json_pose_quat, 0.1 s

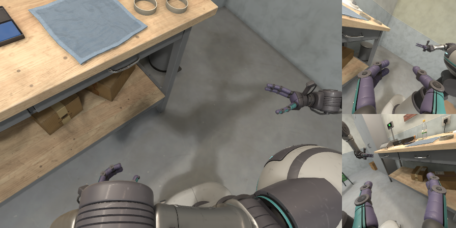R 280 -127 931, 35 93 -11, 91 -37 -18, 83, tips 0 -50 96, 8 49 97, -8 49 97. L 204 346 937, 55 -82 -11, -74 -55 39, 38, tips 0 28 97, 8 -21 97, -8 -21 97. Camera 98 375 1434, 38 -31 -87, -35 -92 18
{"right": {"position": [0.280, -0.127, 0.931], "rotation": [0.427, -0.648, -0.367, -0.512], "gripper": 0.083, "thumb": [0.000, -0.050, 0.096], "index": [0.008, 0.049, 0.097], "middle": [-0.008, 0.049, 0.097]}, "left": {"position": [0.204, 0.346, 0.937], "rotation": [0.425, 0.715, -0.211, 0.513], "gripper": 0.038, "thumb": [0.000, 0.028, 0.097], "index": [0.008, -0.021, 0.097], "middle": [-0.008, -0.021, 0.097]}}

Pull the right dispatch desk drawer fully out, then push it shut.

{"right": {"position": [0.280, -0.127, 0.906]}, "left": {"position": [0.204, 0.346, 0.912], "gripper": 0.027, "thumb": [0.000, 0.020, 0.097], "index": [0.008, -0.018, 0.097], "middle": [-0.008, -0.018, 0.097]}}
